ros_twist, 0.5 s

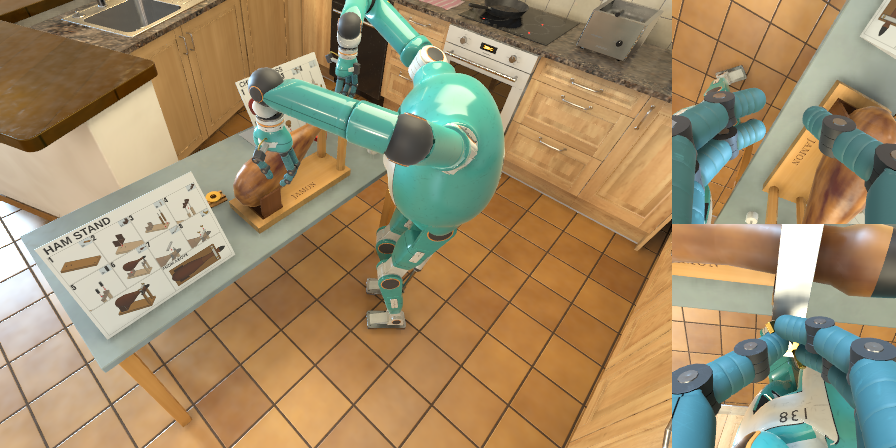R 303 -140 1117, 1 0 -100, -54 -84 -1, 0, tips 0 -6 143, 12 2 144, -12 15 148. L 457 333 1170, -2 -1 -100, 96 -29 -2, 24, tips 0 21 146, 12 -20 146, -12 -20 146. Base. Camera 309 1025 1788, 0 -66 -75, -100 -5 5

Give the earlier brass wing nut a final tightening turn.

right_twist: {linear: {x: -0.001, y: 0.002, z: -0.002}, angular: {x: 0.00, y: 0.00, z: 0.19}}
right_gripper: {position: 0.005}
right_thumb: {thumb_x: 0.000, thumb_y: -0.020, thumb_z: 0.006}
right_index: {index_x: 0.000, index_y: 0.013, index_z: 0.002}
right_middle: {middle_x: 0.000, middle_y: 0.041, middle_z: 0.014}
left_twist: {linear: {x: 0.000, y: 0.000, z: 0.000}, angular: {x: 0.00, y: 0.00, z: 0.00}}
left_gripper: {position: 0.024}
left_thumb: {thumb_x: 0.000, thumb_y: 0.000, thumb_z: 0.000}
left_index: {index_x: 0.000, index_y: 0.000, index_z: 0.000}
left_middle: {middle_x: 0.000, middle_y: 0.000, middle_z: 0.000}
cmd_vel: {linear: {x: 0.000, y: 0.000}, angular: {z: 0.000}}
